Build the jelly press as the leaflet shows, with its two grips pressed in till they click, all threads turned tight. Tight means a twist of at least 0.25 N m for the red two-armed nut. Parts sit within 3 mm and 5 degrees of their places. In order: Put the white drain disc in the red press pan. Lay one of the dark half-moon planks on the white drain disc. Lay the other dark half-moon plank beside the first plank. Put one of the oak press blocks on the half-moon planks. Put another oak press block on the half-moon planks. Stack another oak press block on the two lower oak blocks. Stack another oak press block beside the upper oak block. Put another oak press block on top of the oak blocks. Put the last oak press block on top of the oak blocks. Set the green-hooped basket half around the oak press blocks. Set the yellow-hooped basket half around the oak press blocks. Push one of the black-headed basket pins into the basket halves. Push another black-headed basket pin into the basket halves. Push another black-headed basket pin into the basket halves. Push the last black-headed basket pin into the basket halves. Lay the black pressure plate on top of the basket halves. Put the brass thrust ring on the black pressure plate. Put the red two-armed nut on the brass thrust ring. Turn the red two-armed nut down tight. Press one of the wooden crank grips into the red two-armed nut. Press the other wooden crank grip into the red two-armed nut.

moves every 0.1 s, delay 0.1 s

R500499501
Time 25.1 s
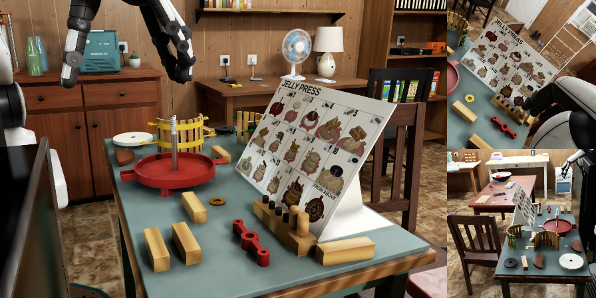C518 R461518392500600500589500546136t521485675i530648677m506649678r482650673l460647646e372459455

Ri499500500m500498500
Ri497500500m500473498r500485502l500497502
Ri494500500m501437479r501441491l502469509
Ri493500499m502422446r502416458l509424494
Rm503443439r503428424l511413455
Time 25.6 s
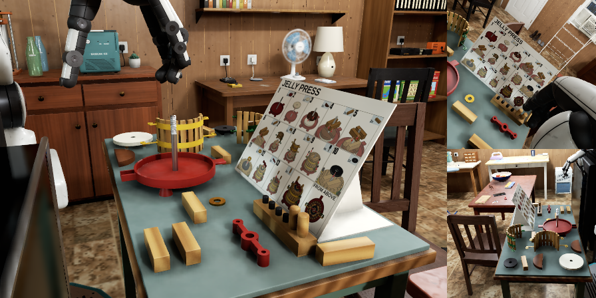C518 R461518392500600500589500546119t521485675i525648677m506602667r483609671l461628653e372459455

Rm502476455r501466433l506444432
Rm501495482r501493464l502483451
Rm500498491r501500491l501501480
Rm500500494r501500497l500502494
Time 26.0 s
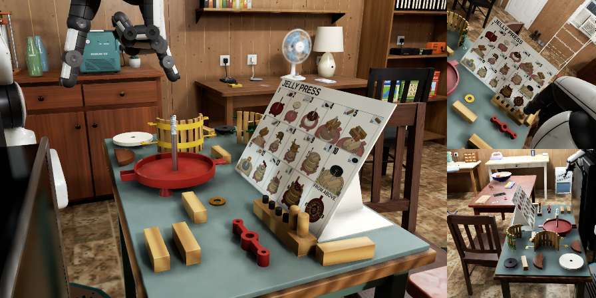C518 R461518392500600500589500546097t521484675i522643678m509562611r485556596l469554591e372459455

R498501505500499500500r501501498l501502495
R497503512500498500500l500501496
R495506521501496501500
R493508529501494502500
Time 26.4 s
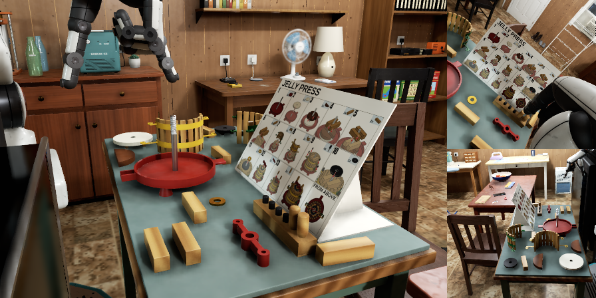C518 R460519395500600500588500548097t521484675i522643678m509562606r486557594l470556585e371458456

R491510537501492502500
R489513545502490502500
R488514550503489502500
R487514550503490502500
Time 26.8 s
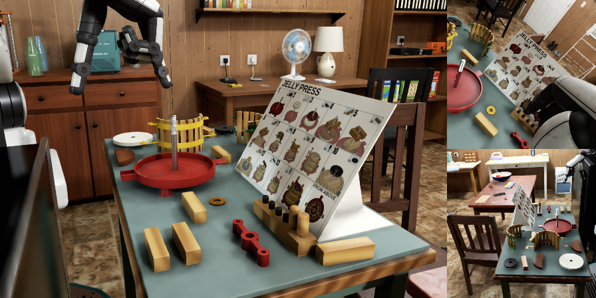C518 R456525412497600501581502559097t521484675i522643678m509562606r486557593l469555585e366457463

R487515551503490502500
R488515551503489503500
R488514550503489503500
R488515549503489503500
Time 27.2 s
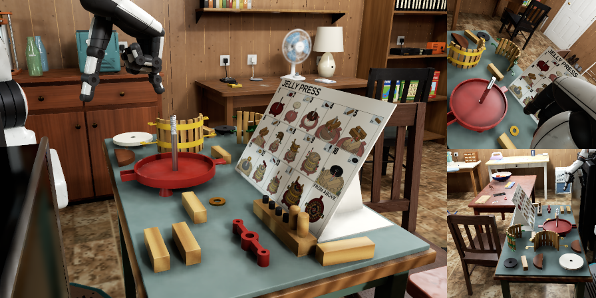C518 R451531434493600503571503571097t521484675i522643678m509562606r486557593l469555585e358457471

R488516551504489502500
R488516550504490502500
R488516550503490503500
R488517550503490503500
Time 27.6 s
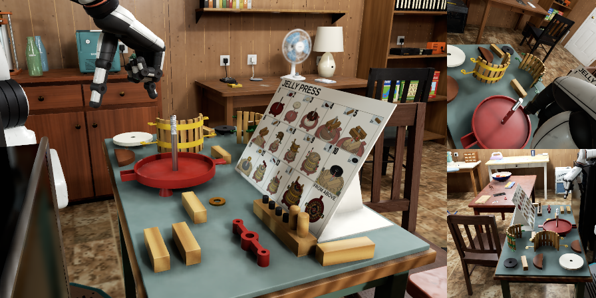C518 R445538456489599505558503581097t521484675i522643678m509562606r486557593l469555585e350458475

R489517550503490502500
R489517549503490502500
R488518549503490502500
R489519549503490502500
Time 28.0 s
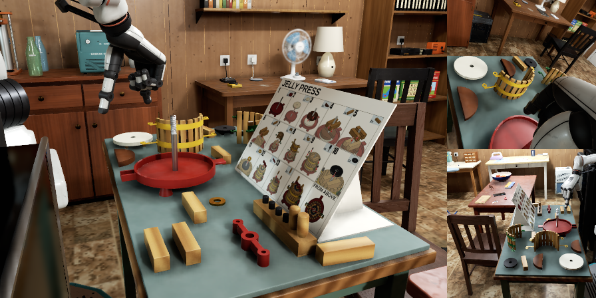C518 R439546477484599504545503589097t521484675i522643678m509562606r486557593l469555585e345459475

R489520549502490502500
R489520549503490502500
R488520549503490502500
R489520548503490502500
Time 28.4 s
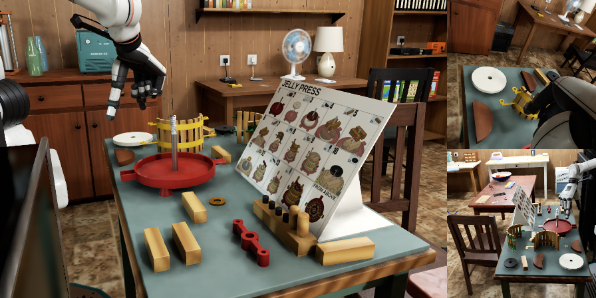C518 R434555499480598503530503595097t521484675i522643678m509562606r486557593l469555585e344459470

R489521548502491502500
R489522549502491502500
R489522548503491502500
R489522548503491502500
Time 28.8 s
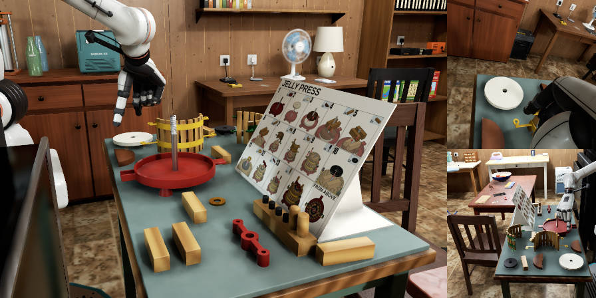C518 R429565520475597500514504599097t521484675i522643678m509562606r486557593l469555585e352457467

R490522547503491502500
R490523548502491502500
R489523548502491502500
R489523548503491502500
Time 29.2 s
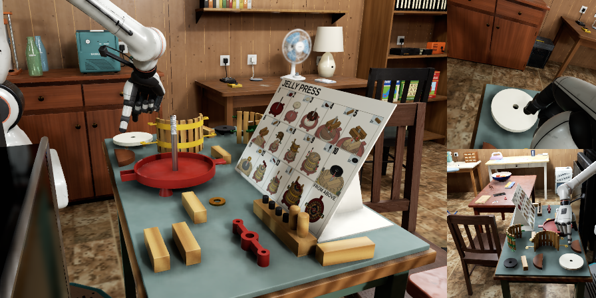C518 R424575540471596496499504600097t521484675i522643678m509562606r486557593l469555585e367457471

R490522548503491502500
R490521545503491502500
R491519541502492502500
R493516534502494502500
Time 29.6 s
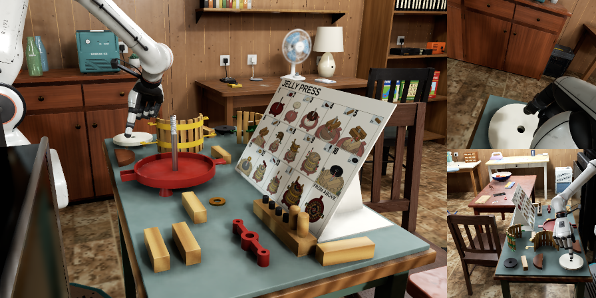C518 R418584560468595493484502599097t521484675i522643678m509562606r486557593l469555585e382461483

R495511525502496501500
R496507516502498500500
R498504509502499500500
hold
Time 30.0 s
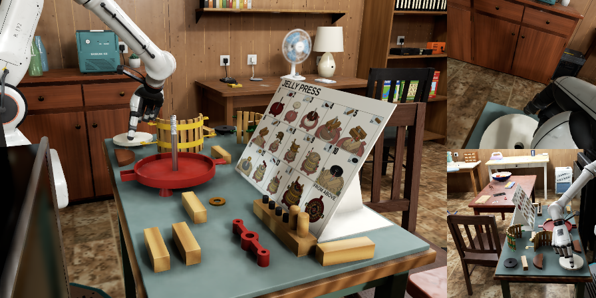C518 R416589570467594491478502598097t521484675i522643678m509562606r486557593l469555585e388464492

hold
hold
hold
R500499500
R500500500
